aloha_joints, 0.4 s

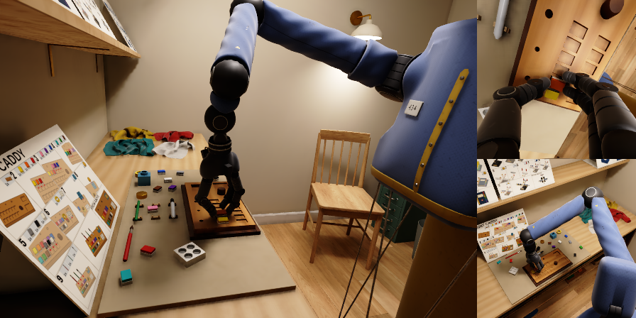R joints 111 17 -124 110 -66 13 -30, 673 -63 868, -6 -13 -99, -88 -45 12, 21, tips 0 -22 176, 15 19 177, -15 23 178. Torso joints 659. Base. Camera 740 645 1237, -15 -94 -30, -99 13 8
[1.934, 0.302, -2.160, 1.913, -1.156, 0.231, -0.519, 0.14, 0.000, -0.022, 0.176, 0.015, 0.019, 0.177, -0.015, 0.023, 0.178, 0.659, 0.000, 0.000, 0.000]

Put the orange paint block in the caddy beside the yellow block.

[1.926, 0.296, -2.160, 1.904, -1.155, 0.227, -0.519, 0.05, 0.000, -0.020, 0.175, 0.015, 0.020, 0.177, -0.015, 0.018, 0.177, 0.660, 0.000, 0.000, 0.000]
